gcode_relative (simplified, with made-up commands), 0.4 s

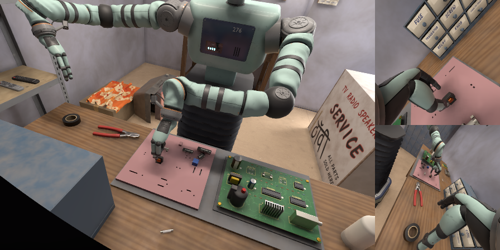R 399 -500 201, -1 0 -100, 51 86 0, 81, tips 13 -10 103, 18 89 104, 3 90 105. L 496 -88 65, 0 0 -100, -100 -2 0, 17, tips 13 -19 105, 13 -60 105, 5 -37 63. Camera 888 86 525, -76 -18 -62, -32 94 11

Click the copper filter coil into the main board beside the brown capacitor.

T1 G91 G1 X0.0 Y0.1 Z0.0
T2 G91 G1 X-2.0 Y0.2 Z-12.7 A0.0 B0.1 C-0.5 S16.9
